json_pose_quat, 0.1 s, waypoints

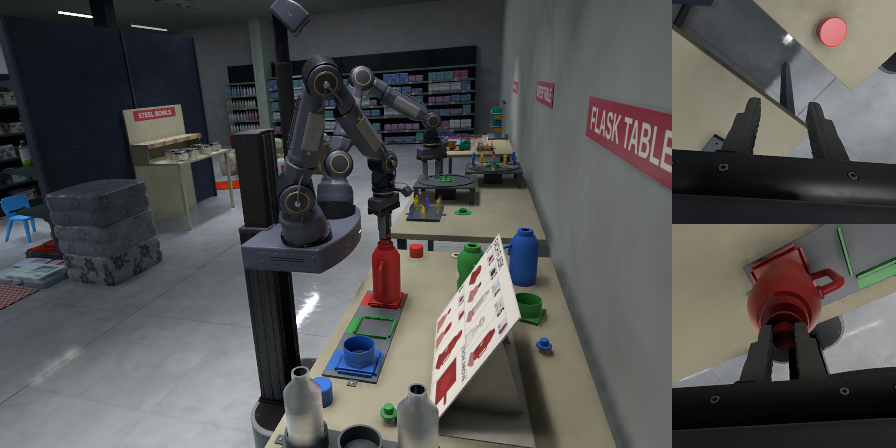R 301 -93 238, 1 0 -100, -35 -94 0, 18. L 389 418 306, 0 0 -100, -82 -57 0, 41. Base. Camera 572 -1365 690, -30 90 -30, 95 30 -6
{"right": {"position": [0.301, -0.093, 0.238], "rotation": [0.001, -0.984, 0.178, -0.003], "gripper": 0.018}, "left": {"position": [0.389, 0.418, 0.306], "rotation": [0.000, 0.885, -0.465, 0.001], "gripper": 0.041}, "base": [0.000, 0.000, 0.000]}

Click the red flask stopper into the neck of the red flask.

{"right": {"position": [0.301, -0.092, 0.226], "gripper": 0.009}, "left": {"position": [0.389, 0.419, 0.306], "rotation": [-0.002, 0.887, -0.462, 0.001]}}
